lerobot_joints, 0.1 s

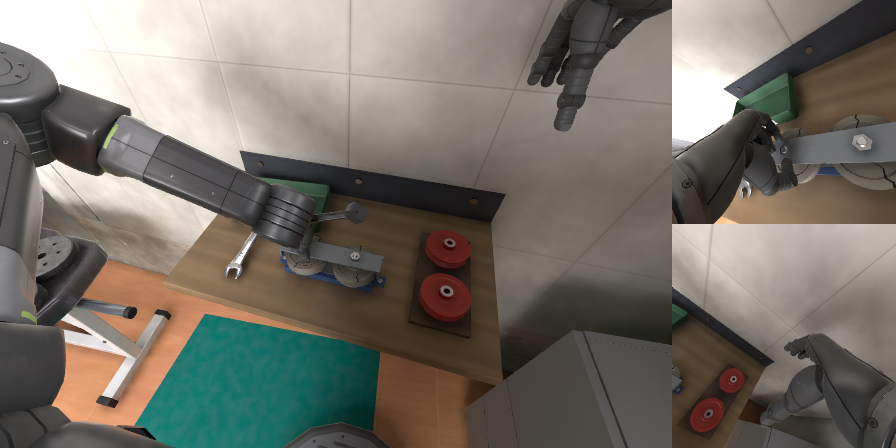R joints 116 36 -74 99 -99 100 -120, 473 -159 1265, 0 0 -100, 100 0 0, 96, tips 15 -12 123, 21 106 124, 4 106 125, -13 107 122, -28 104 102. L joints 111 38 -127 126 52 -75 119, 428 160 945, -1 0 -100, -93 -37 0, 16, tips 17 -25 106, 17 -68 108, 6 -44 73, -10 -40 64, -22 -39 58. Torso joints 323. Base. Head 14 46. Camera 81 -2 1416, 66 18 -73, 24 -97 -2
{"right_j1.pos": 115.7, "right_j2.pos": 36.4, "right_j3.pos": -73.9, "right_j4.pos": 99.0, "right_j5.pos": -99.2, "right_j6.pos": 100.5, "right_j7.pos": -120.1, "right_grip.pos": 100, "right_thumb_x.pos": 14.9, "right_thumb_y.pos": -12.0, "right_thumb_z.pos": 123.1, "right_index_x.pos": 21.1, "right_index_y.pos": 105.7, "right_index_z.pos": 124.2, "right_middle_x.pos": 3.9, "right_middle_y.pos": 106.3, "right_middle_z.pos": 125.3, "right_ring_x.pos": -12.5, "right_ring_y.pos": 106.7, "right_ring_z.pos": 121.6, "right_little_x.pos": -28.2, "right_little_y.pos": 104.4, "right_little_z.pos": 102.2, "left_j1.pos": 111.1, "left_j2.pos": 38.2, "left_j3.pos": -127.1, "left_j4.pos": 125.8, "left_j5.pos": 52.1, "left_j6.pos": -74.8, "left_j7.pos": 118.9, "left_grip.pos": 16, "left_thumb_x.pos": 17.0, "left_thumb_y.pos": -25.4, "left_thumb_z.pos": 106.2, "left_index_x.pos": 17.0, "left_index_y.pos": -68.4, "left_index_z.pos": 107.8, "left_middle_x.pos": 6.2, "left_middle_y.pos": -43.6, "left_middle_z.pos": 73.0, "left_ring_x.pos": -10.0, "left_ring_y.pos": -39.9, "left_ring_z.pos": 64.4, "left_little_x.pos": -21.6, "left_little_y.pos": -39.3, "left_little_z.pos": 57.8, "t1.pos": 322.7, "forward.pos": 0.0, "left.pos": 0.0, "turn_left.pos": 0.0, "pan.pos": 14.0, "tilt.pos": 45.9}

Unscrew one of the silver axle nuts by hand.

{"right_j1.pos": 116.1, "right_j2.pos": 36.4, "right_j3.pos": -73.7, "right_j4.pos": 98.7, "right_j5.pos": -99.0, "right_j6.pos": 100.7, "right_j7.pos": -120.4, "right_grip.pos": 100, "right_thumb_x.pos": 14.9, "right_thumb_y.pos": -12.0, "right_thumb_z.pos": 123.1, "right_index_x.pos": 21.1, "right_index_y.pos": 105.6, "right_index_z.pos": 124.2, "right_middle_x.pos": 3.9, "right_middle_y.pos": 106.3, "right_middle_z.pos": 125.3, "right_ring_x.pos": -12.6, "right_ring_y.pos": 106.7, "right_ring_z.pos": 121.6, "right_little_x.pos": -28.2, "right_little_y.pos": 104.3, "right_little_z.pos": 102.2, "left_j1.pos": 112.2, "left_j2.pos": 49.5, "left_j3.pos": -128.4, "left_j4.pos": 126.8, "left_j5.pos": 46.2, "left_j6.pos": -54.0, "left_j7.pos": 86.6, "left_grip.pos": 17, "left_thumb_x.pos": 17.0, "left_thumb_y.pos": -25.5, "left_thumb_z.pos": 106.2, "left_index_x.pos": 16.9, "left_index_y.pos": -69.0, "left_index_z.pos": 107.7, "left_middle_x.pos": 6.2, "left_middle_y.pos": -43.7, "left_middle_z.pos": 73.4, "left_ring_x.pos": -10.0, "left_ring_y.pos": -39.8, "left_ring_z.pos": 65.6, "left_little_x.pos": -21.5, "left_little_y.pos": -39.2, "left_little_z.pos": 58.8, "t1.pos": 318.8, "forward.pos": 0.0, "left.pos": 0.0, "turn_left.pos": 0.0, "pan.pos": 14.0, "tilt.pos": 45.9}
